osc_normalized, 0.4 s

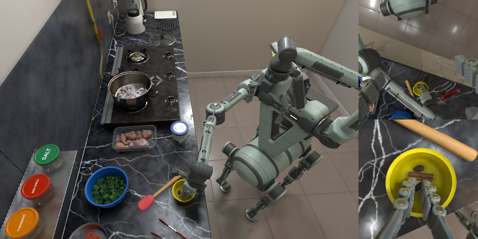R 713 -13 868, 10 -19 -98, -95 -30 -4, 11. L 406 27 1208, 0 0 -100, 0 100 0, 116. Camera 979 292 1786, -40 -53 -74, -80 61 0

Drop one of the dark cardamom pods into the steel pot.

[-0.009, -0.003, 0.001, -0.026, -0.003, 0.156, 0.80, 0.000, 0.000, 0.000, 0.000, 0.000, 0.000, -1.00]
